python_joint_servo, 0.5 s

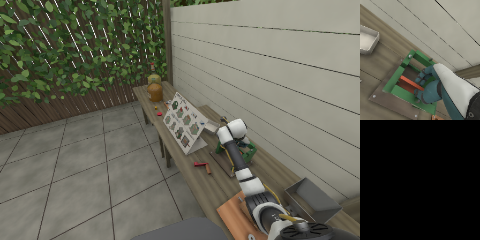R joints 16 26 94 -2 -100 73, 445 -463 905, -1 14 -99, 21 -97 -14, 16, tips 15 35 124, 25 66 125, 6 66 125, -10 40 59, -22 40 54. Torso joints 399. Base. Head -15 40. Camera 80 -29 1511, 74 -19 -65, -26 -97 0
arm.servo_j([0.280, 0.461, 1.639, -0.041, -1.752, 1.267])
arm.gripper.move(0.016)
arm.move_thumb(0.015, 0.035, 0.124)
arm.move_index(0.025, 0.066, 0.125)
arm.move_middle(0.006, 0.066, 0.125)
arm.move_ring(-0.010, 0.040, 0.059)
arm.move_little(-0.022, 0.040, 0.054)
torso.move(0.399)
base.move(0.000, 0.000, 0.000)
head.move(-0.259, 0.691)

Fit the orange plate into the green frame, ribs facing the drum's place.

arm.servo_j([0.297, 0.480, 1.668, -0.024, -1.795, 1.258])
arm.gripper.move(0.025)
arm.move_thumb(0.015, 0.023, 0.124)
arm.move_index(0.023, 0.064, 0.126)
arm.move_middle(0.006, 0.063, 0.125)
arm.move_ring(-0.010, 0.041, 0.063)
arm.move_little(-0.021, 0.039, 0.058)
